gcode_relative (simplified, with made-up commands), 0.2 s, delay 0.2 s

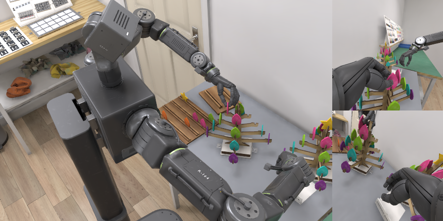R 448 -322 142, -10 27 -96, 78 62 10, 14, tips 10 28 104, 18 54 105, 4 54 105, -10 61 102, -23 63 92. L 441 -44 240, -38 -62 -69, -75 64 -16, 0, tips 12 -35 104, 18 -48 106, 4 -47 105, -11 -61 102, -23 -63 92. Base. Camera -123 -820 1139, 27 68 -69, 87 -48 -13

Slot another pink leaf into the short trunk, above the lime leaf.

T1 G91 G1 X0.0 Y0.0 Z0.0 A0.0 B0.0 C0.0 S14.0
T2 G91 G1 X0.0 Y0.0 Z-6.1 A0.0 B0.0 C0.0 S0.5
